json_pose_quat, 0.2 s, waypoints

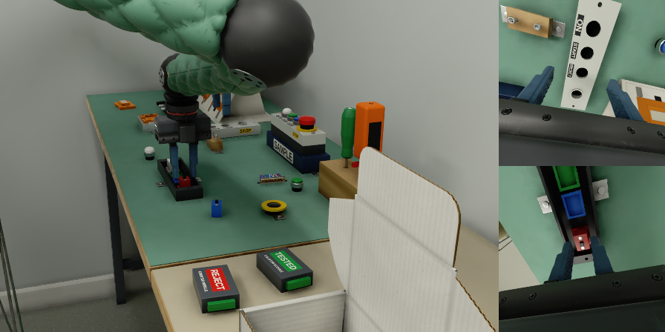R 495 -258 49, 0 0 -100, 93 -37 -1, 27. L 813 18 85, 0 1 -100, 35 94 1, 80. Base. Camera -188 -1269 498, 61 71 -34, 76 -65 0
{"right": {"position": [0.495, -0.258, 0.049], "rotation": [0.002, -0.827, -0.562, 0.001], "gripper": 0.027}, "left": {"position": [0.813, 0.018, 0.085], "rotation": [0.000, 0.179, 0.984, 0.004], "gripper": 0.080}, "base": [0.000, 0.000, 0.000]}

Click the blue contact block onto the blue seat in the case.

{"right": {"position": [0.495, -0.264, 0.070], "rotation": [0.003, -0.830, -0.558, 0.002], "gripper": 0.044}}
